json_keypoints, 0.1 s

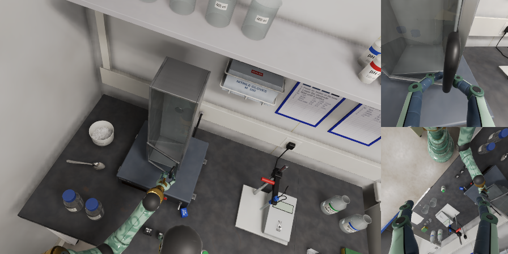R 300 45 604, 0 0 -100, 0 100 0, 83, tips 0 -50 96, 0 49 97. L 492 358 204, 75 55 -38, 60 -80 1, 4, tips 0 9 96, 0 -6 96. Camera 219 18 1208, 38 43 -82, 87 -45 17
{"right": {"points": [299.8, 45.2, 724.4, 299.7, -6.3, 604.4, 299.7, 96.9, 604.5], "thumb": [0.0, -49.5, 96.4], "index": [0.0, 49.0, 96.9]}, "left": {"points": [401.9, 292.2, 249.6, 498.8, 348.2, 204.5, 484.4, 367.6, 204.2], "thumb": [0.0, 8.7, 96.1], "index": [0.0, -6.2, 95.7]}}

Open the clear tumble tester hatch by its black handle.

{"right": {"points": [299.4, 45.1, 724.4, 299.5, -6.3, 604.3, 299.5, 96.9, 604.5]}, "left": {"points": [358.5, 300.0, 255.4, 461.6, 337.8, 205.1, 449.1, 361.7, 204.8], "thumb": [0.0, 9.6, 96.4], "index": [0.0, -8.6, 96.4]}}
